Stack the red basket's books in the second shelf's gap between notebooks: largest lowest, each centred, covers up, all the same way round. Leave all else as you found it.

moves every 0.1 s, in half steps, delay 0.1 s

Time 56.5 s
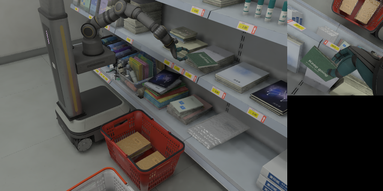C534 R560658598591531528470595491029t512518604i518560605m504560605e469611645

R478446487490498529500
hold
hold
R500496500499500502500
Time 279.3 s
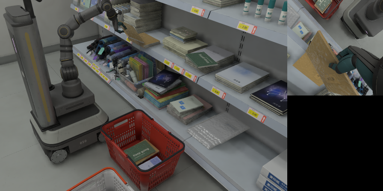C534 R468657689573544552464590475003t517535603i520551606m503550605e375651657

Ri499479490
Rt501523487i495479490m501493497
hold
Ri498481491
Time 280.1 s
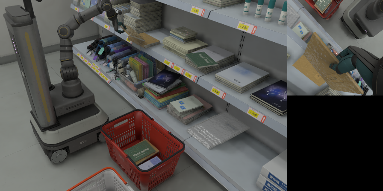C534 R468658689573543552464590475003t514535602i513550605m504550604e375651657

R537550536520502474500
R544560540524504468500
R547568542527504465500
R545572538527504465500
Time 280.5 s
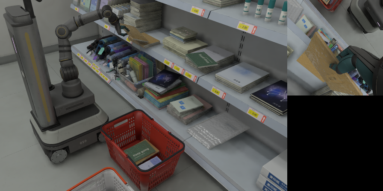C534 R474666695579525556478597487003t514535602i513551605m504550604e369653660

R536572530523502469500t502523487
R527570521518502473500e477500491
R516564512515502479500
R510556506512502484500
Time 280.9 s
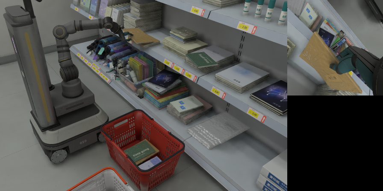C534 R480677700582505557495600499003t513535602i514551605m504551605e365654660

R505544503509502489500
R504534500505500491500t502518491i503484494m500496498
R503520499503500495500t501506498i501495499m500498500
Rt501499500i499500500m500499500
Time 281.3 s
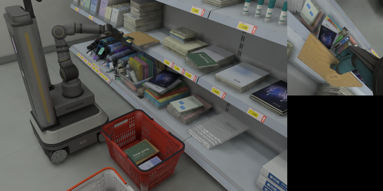C534 R480682700583499556499600502005t512534603i515551605m504552605e364653658

R500504500t501499500i498501500m500500499
Rt501499499i499502499m500501499
Rt501498500i499502500m500502500
Rt500493501i500505500m500504500
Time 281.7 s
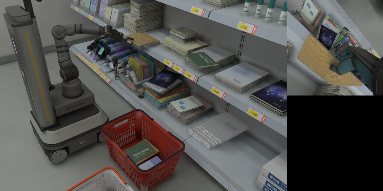C534 R480683700583499556499600502009t513532602i514553605m504554605e364653658

Rt500492501i501503500m500502500
Rt500493501i502502500
Rt500495501i502501500
Rm500501500
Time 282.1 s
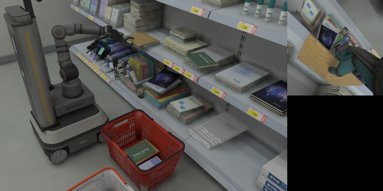C534 R480683700583499556499600502020t513524604i516556605m504556605e364653658

Ri502500500
Ri502500500
Rt500499500
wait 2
R485500489t500494500i500506500m500505500
R469500477t500491500i500509500m500509500
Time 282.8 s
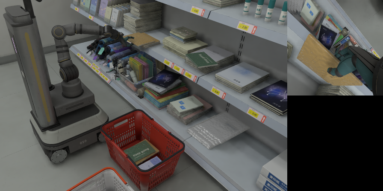C534 R480683700583499556499600502024t513521604i518558605m504558605e364653658

R454500468i500508500
R449500465498500503500m500504500
R455506474490498513500
R463512483481498524500e488510512
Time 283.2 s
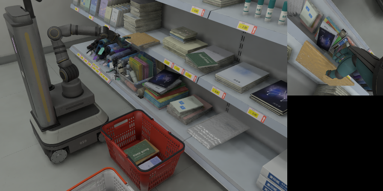C534 R472683695582501557498600501039t512514604i518565605m504566605e356655658

R475520492475498534500
R481522496472498537500
R490520501473498535500
R501518505477498528500
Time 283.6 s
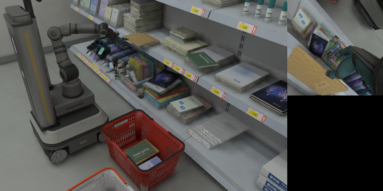C534 R469687694579524556480597487040t512513604i518566605m504566605e358656660

R515512514486500520500
R527506521
R535502523497500505500
R539500525
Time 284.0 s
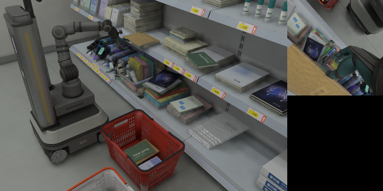C534 R472689697577534554472594480040t512513604i518566605m504566605e365655662

R540500526
R541500524
R534500520
R526500515
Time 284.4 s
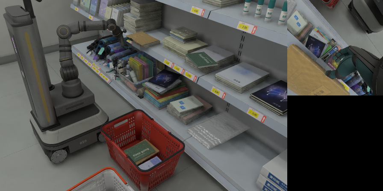C534 R478689701577535554472594480040t512513604i518566605m504566605e372655664

hold
R505498503
R491488492
R476476481
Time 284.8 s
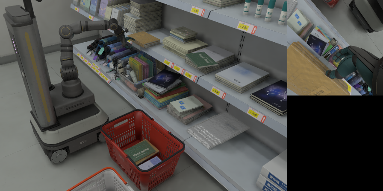C534 R479688701577534554472594480040t512513604i518566605m504566605e373655665

R469454475498500503500
R471432471496500507500e490490478
R478406471493500512500e513488478
R484388472489500515500e535486479
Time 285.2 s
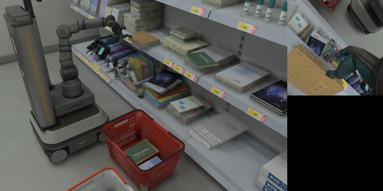C534 R474679697576538554469593479040t512513604i518566605m504566605e371654662

R488380472489500515500
R490384473489500515500
R493398477490500513500
R492416482493500512500
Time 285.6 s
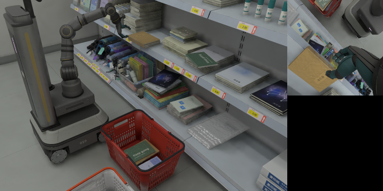C534 R472660693572548551461588472040t512513604i518566605m504566605e380652659

R495444488
hold
hold
hold
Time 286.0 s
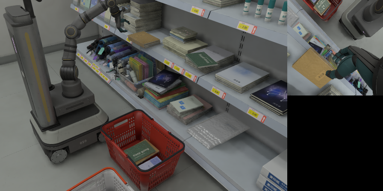C534 R471655692571550550459587471040t512513604i518566605m504566605e386652659

hold
hold
B497499500
B487496502
B473492503
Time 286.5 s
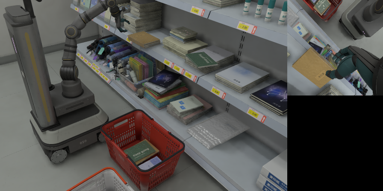C534 R471655691570550550459587471040t512513604i518566605m504566605e385652657

B460488505
B450485506
B444483507
B441482507
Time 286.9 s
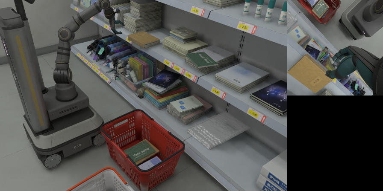C534 R457655676570550551460587471040t512513604i518566605m504566605e372652641

B442482507
B447484507
B456487506
B468490504
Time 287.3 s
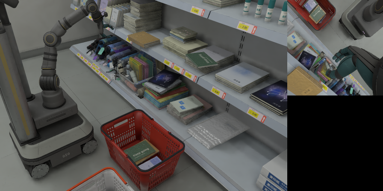C534 R441655659569550553460587470040t512513604i518566605m504566605e357652623

B482494502
B494496501
B500490500
B500478500
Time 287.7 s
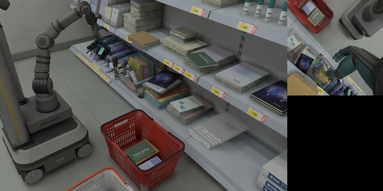C534 R439655655568550553460587469040t512513604i518566605m504566605e355652618

B499464500
B498454500
B498445500
B497439500
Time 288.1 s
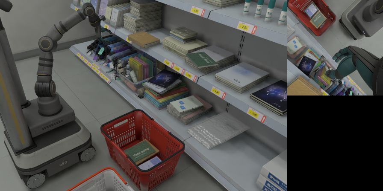C534 R448655642568550553460587470040t512513604i518566605m504566605e366652603

B497435500
B497434499
B498435499
B498439500
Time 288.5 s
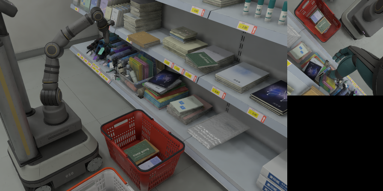C534 R464655620568550553460587470040t512513604i518566605m504566605e382652581

B498445500
B498454500
B498465500
B499477500
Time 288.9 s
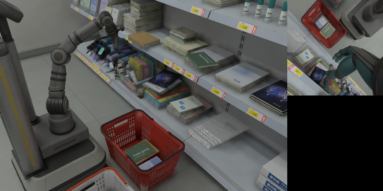C534 R477655602568550553460587470040t512513604i518566605m504566605e394652564

hold
hold
hold
hold
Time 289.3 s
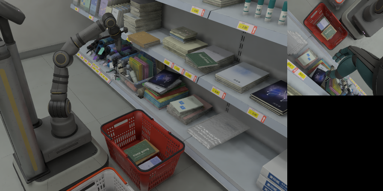C534 R479655599568550553460587470040t512513604i518566605m504566605e395652563

hold
R504530483508520505500t500495500i500505500m500505500
R506562466515538510500t500489500i500511500m500511500
R505588451522554514500t500484500i500515500m500515500
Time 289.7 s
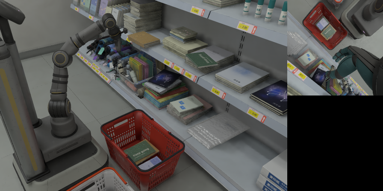C534 R480658597571550549456587476049t512509604i518571605m504570605e393652562

R507600445524562518500t500483500i500517500m500517500
R506604442526566519500t500486499i500513499m500514500
R507608441526570519500
R507610438526570519500
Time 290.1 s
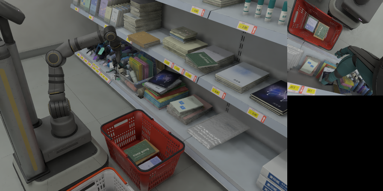C534 R481674588580552530445583505081t512491604i518589604m504589605e385652563

R509612437527572517500
R511612435527572517500
R511612438529572518500
R511610438528572520500
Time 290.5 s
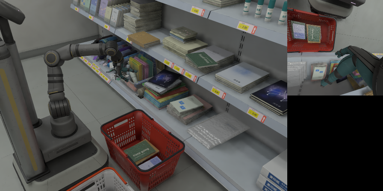C534 R483692577582557506446574539081t512490603i518589604m504589605e382655568

R511610438528570520500e519506512
R512610437528570520500e526504507
R512610437526570519500e534502506
R512610437526572519500
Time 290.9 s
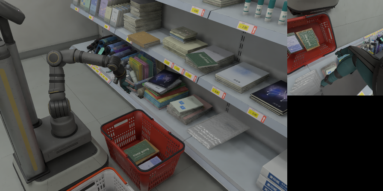C534 R485710566573566485459561568081t512490603i518589604m504589605e386656570

R514610438529572518500
R515612436529572518500
R515612436529570518500
R513610435528570520500
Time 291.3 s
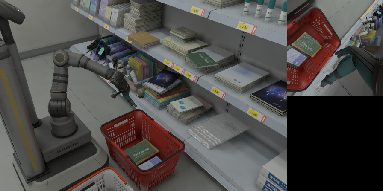C534 R487728556557577470485546588081t512490603i518589604m504589605e395657570

R513610435529570518500
R514610433527570517500
R515610432527570517500
R514608433527570517500
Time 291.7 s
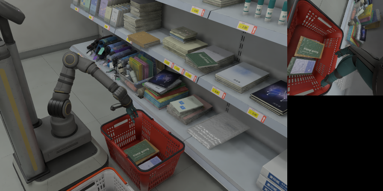C534 R489748544533587464521531593081t512490603i518589604m504589605e409660570

R515604436527568517500
R514602438527566517500
R512596441524560515500
R509570456517544511500
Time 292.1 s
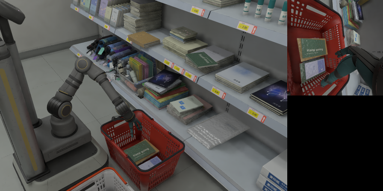C534 R490763536514594468547522585081t512490603i518589604m504589605e424668568

hold
hold
hold
hold
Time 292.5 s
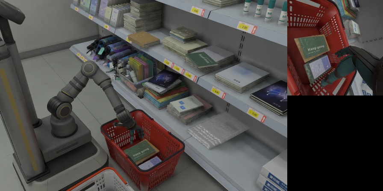C534 R491768533508595471555520581081t512490603i518589604m504589605e429671567

hold
R507520507503504499500e510516506
R517544518507510497500e522530507
R527574529509516494500e535550508
R536594537513520491500e541562507
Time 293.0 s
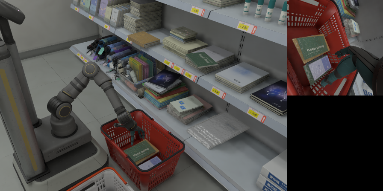C534 R493773535508596473559518579081t512490603i518589604m504589605e431675567

R541610543515522488500e545576508
R545618545516524486500e545586508
R544620547516524486500e541590507
R540618545515524488500e534590506
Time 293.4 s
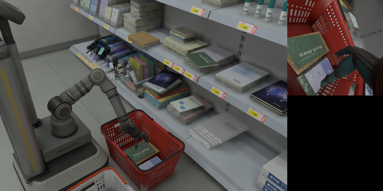C534 R500793543511597480570506571081t512490603i518589604m504589605e438687569

R536604540514522490500e527588506
R529586533511518490500e519574503
R519556522509512494500
hold
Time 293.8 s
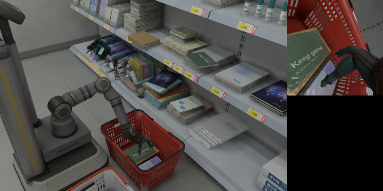C534 R505806548514598484577499564081t512490603i518589604m504589605e442699569

hold
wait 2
R500500500
hold
Ri499500500m500494500
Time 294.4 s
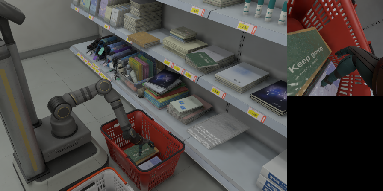C534 R505807548514598485577499564081t512490603i518589604m504589605e442701569

Ri497500500m500478496
Ri496500500m501453477
Ri496500500m501456462
Rm504475467
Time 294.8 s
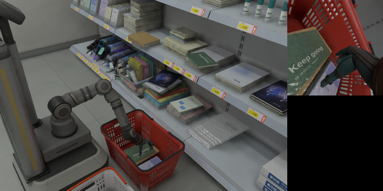C534 R505807548514598485577499564064t512490603i514589604m504544584e442701569

Rm502494481
Rm500498492
Rm500499495
R500502500
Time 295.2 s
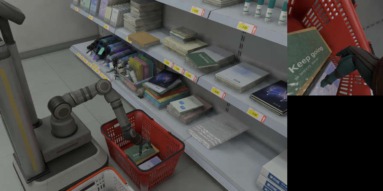C534 R505807548514598485577499564060t512490603i513588604m505537563e442701569

R501520498
R502538497
R504556493498500499500
R504562493
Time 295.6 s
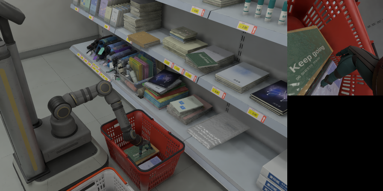C534 R505813548514598485577499564060t512490603i513588604m505537562e444705568

R502558497
R500548500
R492532509500500500500
R486516517
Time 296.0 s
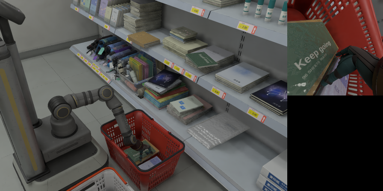C534 R505820548514598484577499564060t512490603i513588604m505537562e445711567

R481506526
R479502529
R476500530i501502499e483496530
R476500530
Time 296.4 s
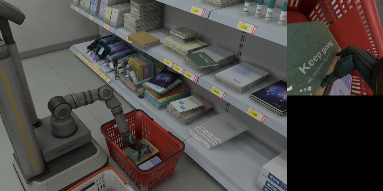C534 R502821552514598484577499564060t512490603i513588604m505537562e443711570

R476500530
R477498528i500504499
R485484519
R494470510t501500500
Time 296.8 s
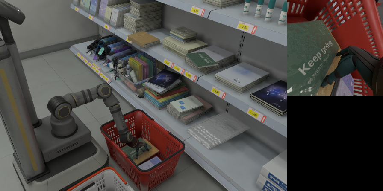C534 R498820556514598484577499564061t512490603i513590604m505537562e440710574

R499458502i500501500
R501458498i500499500
R502468497
R501482498
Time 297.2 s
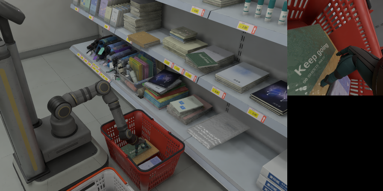C534 R499814556514598484577499564060t513490603i513587604m505537562e439704574

hold
Ri500503499
R500498500
hold
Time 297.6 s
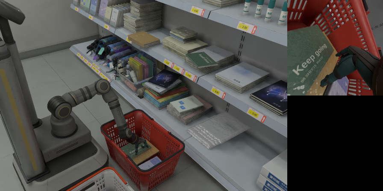C534 R499813556514598484577499564059t513490603i513587605m505537562e439703574

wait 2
Ri501501500m500500506
Ri503501500m499503521
Ri504501500m498524537
Ri504501500m498544535
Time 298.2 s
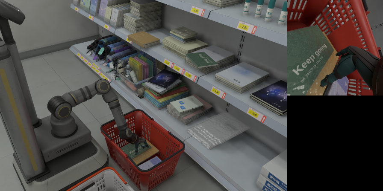C534 R499813556514598484577499564060t513490603i515589604m505537577e439703574

Rm499544520
Rm500531505
Rm500516500
hold
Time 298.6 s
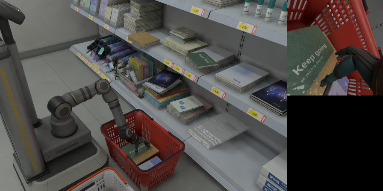C534 R499813556514598484577499564081t513490603i518589604m503587605e439703574

hold
R490496512495476504500t500509501i500496501m500495500
R481492526489454510500t500514501i500490501m500489500
R472488537485434512500t500515501i500488501m500489500e492492509
